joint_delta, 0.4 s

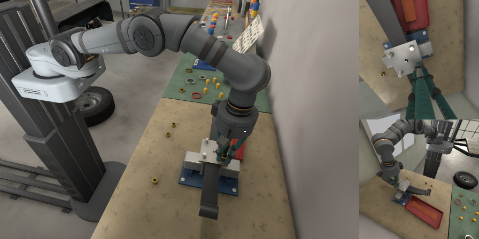R joints 17 -6 65 47 -24 81 -148, 703 -146 167, -1 -1 -100, 91 41 -1, 17. Torso joints 888. Base. Camera 633 -539 669, -14 72 -68, 98 21 2

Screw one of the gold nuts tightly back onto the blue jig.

R499502513490501497501492
